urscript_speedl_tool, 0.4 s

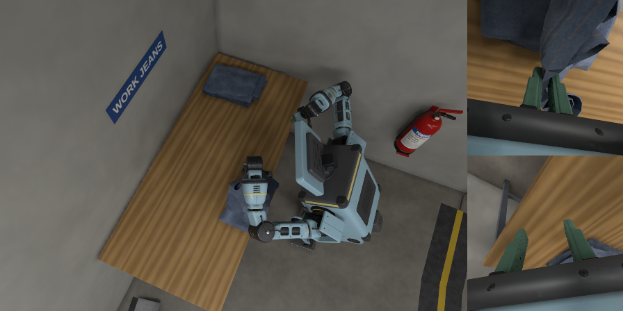R 383 1590 1003, -22 94 27, -89 -8 -45, 50. L 82 1510 577, -8 100 -3, -38 -6 -92, 10. Base. Camera 2562, 0 90 43, 100 0 0

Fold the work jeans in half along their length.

speedl(in_tool([0.000, 0.000, 0.000, 0.00, 0.00, 0.00]), a=5) # right
rq_move(138) # right
speedl(in_tool([0.001, -0.006, 0.004, -0.03, -0.01, 0.01]), a=5) # left
rq_move(242) # left
set_base([0.000, 0.001, 0.000])
